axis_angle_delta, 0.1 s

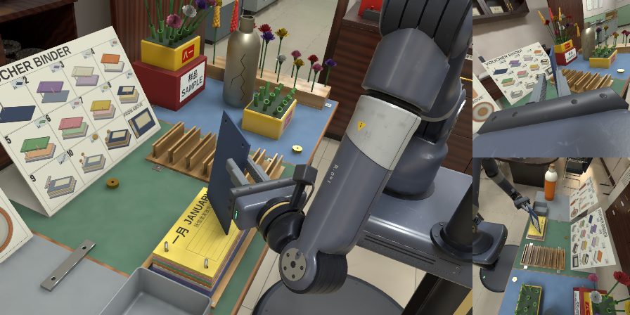R 325 266 221, 75 -67 0, -67 -75 0, 22. Base. Camera 158 784 621, 26 -77 -58, -91 -40 11

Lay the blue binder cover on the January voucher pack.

position: -0.1 0.0 0.0; gripper: 0.0
